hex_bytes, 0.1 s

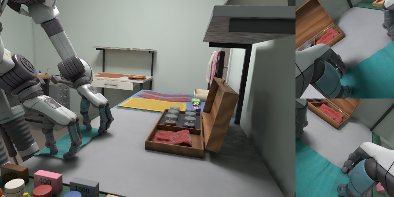R -239 295 564, 1 100 0, 99 -1 -17, 31, tips 21 33 153, 30 86 155, 5 82 154. L -190 295 761, 1 100 -1, -96 1 29, 32, tips 21 -32 153, 30 -86 155, 6 -83 154. Camera 1096, 1 22 98, 100 -6 0

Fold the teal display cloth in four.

800808800800800800BE98008008008067E68018008008007FC7FC800800800800C5A8007DA7FB80381E7F980080E7FF
